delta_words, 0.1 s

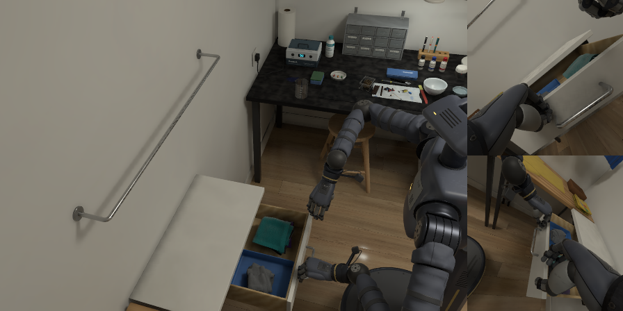R 276 1281 1045, 2 100 3, -59 3 -81, 34, tips 15 22 125, 21 72 126, 4 72 125, -13 71 121, -27 74 109. L 182 1372 838, -42 89 18, 81 46 -35, 0, tips 15 -41 124, 22 -51 126, 4 -46 123, -12 -49 121, -28 -53 109. Base. Camera 1458, -4 68 74, 100 6 0

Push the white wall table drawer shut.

R left 1 tipaway 0 open 1t500500500i500500500m500500500r500500500l500500500 L left 17 down 1 away 5 tipleft 1t500496499i500502499m500496501r500498501l500500500 B500500500
